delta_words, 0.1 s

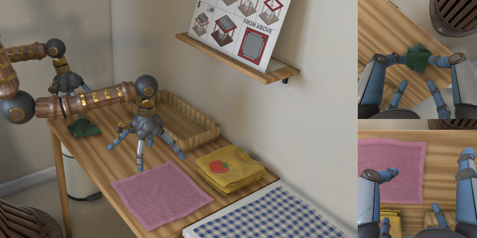R -81 889 1206, 0 100 0, 16 0 99, 136, tips 0 -78 181, 136 0 166, 0 77 181, -140 0 163. L -406 891 1516, 24 97 -8, -87 18 -46, 87, tips 0 53 179, 53 0 179, 0 -53 179, -53 0 179. Base. Camera 998, 3 52 86, 100 -5 0

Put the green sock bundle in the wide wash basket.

R right 0 open 55t500472499i480500511m500531498r529500516 L right 0 open 1t500500500i500500500m500500500r499500500
